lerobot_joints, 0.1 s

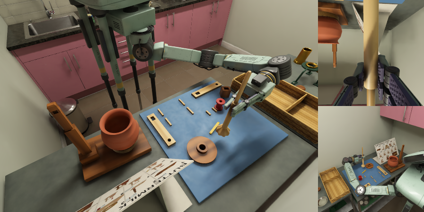R joints -45 79 60 70 38 86 -116, 800 -77 223, -12 -97 -21, 99 -12 -2, 18. Torso joints 619. Base. Camera 910 -485 622, -52 44 -73, 67 74 -4
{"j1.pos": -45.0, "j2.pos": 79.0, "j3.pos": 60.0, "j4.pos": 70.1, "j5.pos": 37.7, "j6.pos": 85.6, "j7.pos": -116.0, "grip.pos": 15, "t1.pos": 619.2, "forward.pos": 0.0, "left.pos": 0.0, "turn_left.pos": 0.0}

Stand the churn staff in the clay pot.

{"j1.pos": -40.6, "j2.pos": 82.4, "j3.pos": 59.4, "j4.pos": 66.3, "j5.pos": 34.4, "j6.pos": 92.5, "j7.pos": -116.3, "grip.pos": 0, "t1.pos": 619.2, "forward.pos": 0.0, "left.pos": 0.0, "turn_left.pos": 0.0}
